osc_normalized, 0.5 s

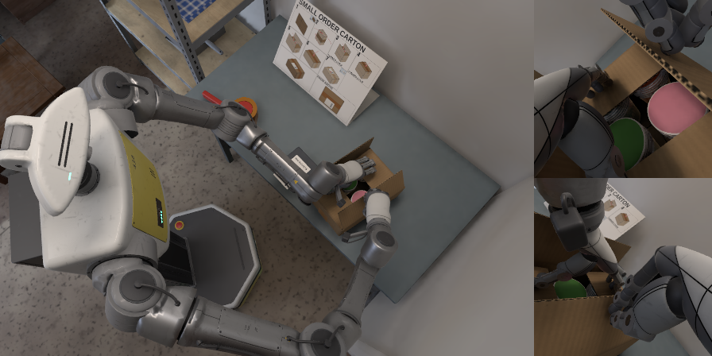R 697 -91 191, 13 28 -95, 41 86 31, 0, tips 17 43 133, 25 53 135, 6 54 135, -11 55 131. L 681 8 101, 1 1 -100, -96 -27 -1, 104, tips 6 36 117, 25 -140 115, 6 -141 114, -11 -140 112. Base. Camera 389 -328 1374, 1 32 -95, 96 -25 -7

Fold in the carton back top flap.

[-0.048, 0.094, -0.158, 0.391, -0.142, 0.325, 1.00, 0.000, 0.000, 0.000, 0.001, 0.008, 0.001, 0.000, 0.000, 0.000, 0.000, 0.000, 0.000, 0.002, 0.000, -0.002, 0.000, 0.000, 0.000, -1.00, 0.001, -0.019, 0.035, 0.000, 0.009, 0.003, 0.003, 0.006, 0.004, 0.000, 0.000, 0.000, 0.000, 0.000, 0.000]
